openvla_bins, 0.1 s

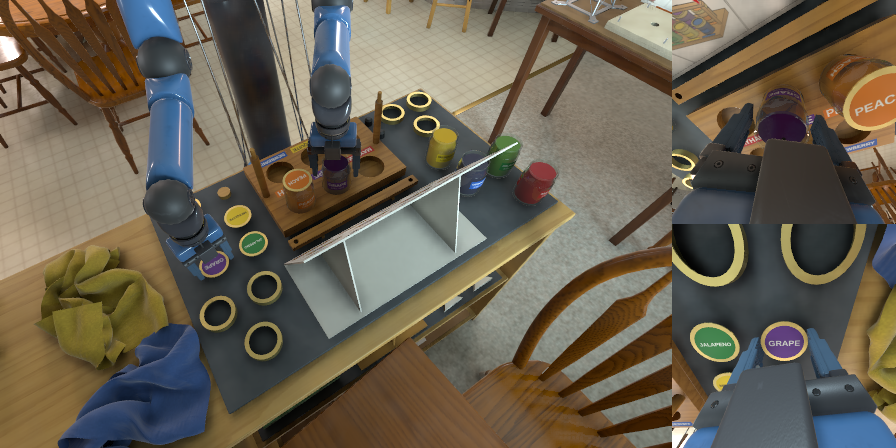R -269 84 784, 3 54 84, -75 57 -34, 64. L -1 -129 838, 4 54 84, -100 -3 6, 84. Base. Camera 723, -4 -54 -84

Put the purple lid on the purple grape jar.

128 127 128 128 128 128 165 129 127 128 128 128 128 228 128 128 128
